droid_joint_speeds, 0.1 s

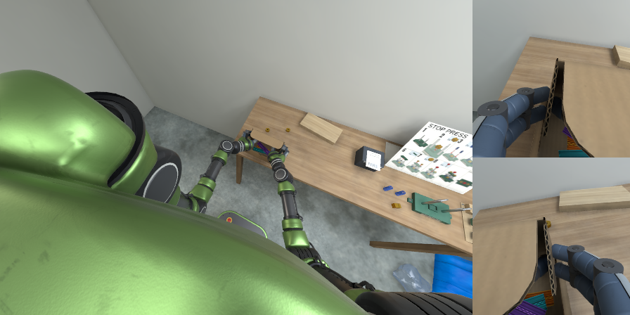R joints -28 -1 83 54 -15 52, 609 15 123, 91 -2 -42, -5 -100 -4, 0, tips 0 -7 144, 12 7 146, -12 8 146. L joints 8 -7 89 73 -47 24, 609 205 122, 90 5 -43, 7 -100 4, 0, tips 0 5 144, 12 -8 146, -12 -10 145. Torso joints 735. Base. Camera 87 30 919, 38 21 -90, 48 -88 0

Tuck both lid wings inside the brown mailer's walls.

[0.01, -0.01, -0.30, 2.36, 0.00, -2.68, 1.00, 0.000, 0.000, 0.000, 0.000, 0.000, 0.000, 0.000, 0.000, 0.000, 0.07, 0.01, -0.32, 0.57, -0.07, -0.94, 1.00, 0.000, 0.000, 0.000, 0.000, 0.000, 0.000, 0.000, 0.000, 0.000, 0.000, 0.000, 0.000, 0.00]
